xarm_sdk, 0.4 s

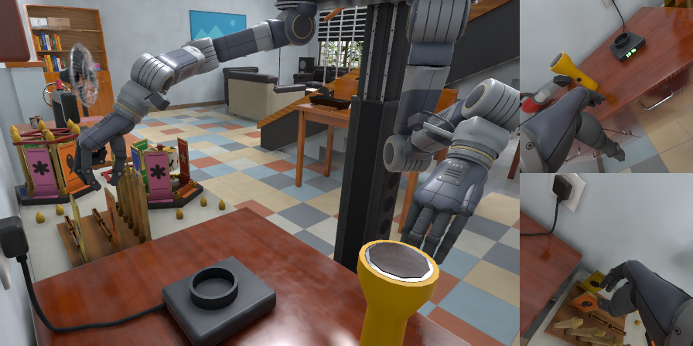R 702 -105 928, 7 -1 -100, 100 0 7, 18, tips 15 31 125, 23 63 126, 6 64 125, -10 40 66, -21 39 60. L 350 379 893, 0 0 -100, -100 0 0, 96, tips 15 12 123, 21 -106 124, 4 -106 125, -13 -107 122, -28 -104 102. Base. Camera 829 547 1181, -59 -72 -37, -78 63 1
right.set_servo_cartesian([701.5, -105.0, 927.6, 175.8, 0.4, 90.0])
right.set_gripper_position(159)
right.move_thumb(14.8, 30.5, 124.8)
right.move_index(23.3, 63.4, 125.8)
right.move_middle(6.1, 63.5, 125.4)
right.move_ring(-9.6, 40.0, 66.2)
right.move_little(-21.0, 38.8, 59.7)
left.set_servo_cartesian([350.5, 379.5, 893.5, 179.9, 0.0, -90.0])
left.set_gripper_position(850)
left.move_thumb(15.1, 12.0, 123.1)
left.move_index(21.1, -105.7, 124.2)
left.move_middle(4.0, -106.2, 125.3)
left.move_ring(-12.5, -106.9, 121.5)
left.move_little(-28.1, -104.4, 102.2)
base.move(0.0, 0.0, 0.0)

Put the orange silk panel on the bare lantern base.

right.set_servo_cartesian([699.3, -105.9, 913.9, 175.8, 0.4, 90.0])
right.set_gripper_position(74)
right.move_thumb(14.8, 37.0, 124.8)
right.move_index(23.3, 57.9, 125.8)
right.move_middle(6.1, 59.0, 125.4)
right.move_ring(-9.6, 40.1, 66.2)
right.move_little(-20.7, 38.8, 59.8)
left.set_servo_cartesian([350.5, 379.7, 893.4, 179.8, 0.0, -90.0])
base.move(0.0, -0.2, 0.0)
